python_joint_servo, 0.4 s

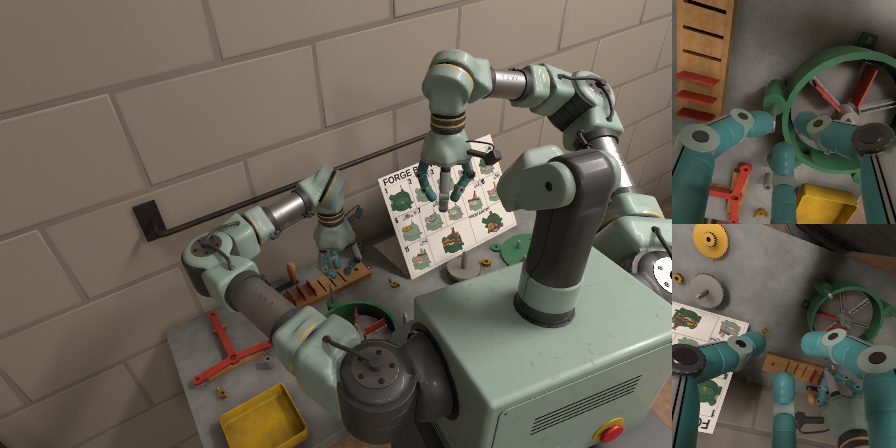R joints 116 23 -75 106 -109 134 131, 376 -66 390, 0 0 -100, 0 100 0, 31, tips 0 -24 147, 20 12 147, -20 12 147. L joints 92 32 -87 102 -125 113 -90, 498 132 176, 2 -2 -100, -54 -84 1, 19, tips 0 18 147, 15 -9 147, -15 -9 146. Torso joints 274. Base. Camera -255 320 876, 78 -20 -59, -32 -94 -10
right.servo_j([2.019, 0.394, -1.301, 1.852, -1.905, 2.347, 2.291])
right.gripper.move(0.031)
right.move_thumb(0.000, -0.024, 0.147)
right.move_index(0.020, 0.012, 0.147)
right.move_middle(-0.020, 0.012, 0.147)
left.servo_j([1.612, 0.564, -1.515, 1.777, -2.180, 1.969, -1.575])
left.gripper.move(0.019)
left.move_thumb(0.000, 0.018, 0.147)
left.move_index(0.015, -0.009, 0.147)
left.move_middle(-0.015, -0.009, 0.146)
torso.move(0.274)
base.move(0.000, 0.000, 0.000)

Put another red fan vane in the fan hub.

right.servo_j([2.019, 0.394, -1.300, 1.853, -1.904, 2.347, 2.291])
right.gripper.move(0.032)
right.move_thumb(0.000, -0.024, 0.146)
right.move_index(0.021, 0.012, 0.147)
right.move_middle(-0.021, 0.012, 0.147)
left.servo_j([1.480, 0.523, -1.504, 1.420, -2.301, 1.880, -1.257])
left.gripper.move(0.020)
left.move_index(0.016, -0.008, 0.147)
